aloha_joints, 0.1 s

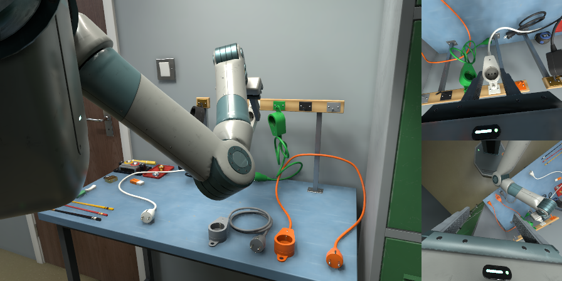R joints 117 0 -74 76 -66 111 -96, 513 100 637, 0 0 -100, 0 100 0, 128. L joints 42 -16 42 119 143 90 163, 617 506 278, 48 49 -73, -71 70 1, 49. Torso joints 866. Camera 149 -390 494, 33 90 -28, 93 -36 -5
[0.725, -0.283, 0.741, 2.078, 2.487, 1.571, 2.841, 0.38, 2.050, -0.006, -1.287, 1.318, -1.149, 1.934, -1.670, 1.00, 0.866]

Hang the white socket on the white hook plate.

[0.606, -0.262, 0.685, 2.088, 2.598, 1.408, 2.927, 0.31, 2.049, -0.005, -1.287, 1.320, -1.150, 1.933, -1.669, 1.00, 0.867]
